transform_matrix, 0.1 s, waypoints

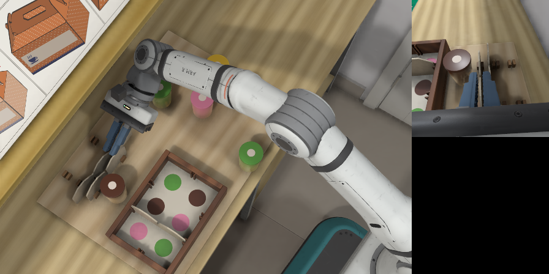R 732 194 113, -8 83 -55, 100 10 1, 7. Base. Camera 313 392 1334, 21 -27 -94, -79 -62 0
matrix: -0.057 0.995 -0.076 0.732 0.546 0.095 0.832 0.194 0.836 0.006 -0.549 0.113; gripper: 0.007
base: 0.000 0.000 0.000

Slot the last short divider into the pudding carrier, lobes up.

matrix: -0.048 0.996 -0.078 0.731 0.551 0.091 0.829 0.195 0.833 -0.003 -0.554 0.113; gripper: 0.009
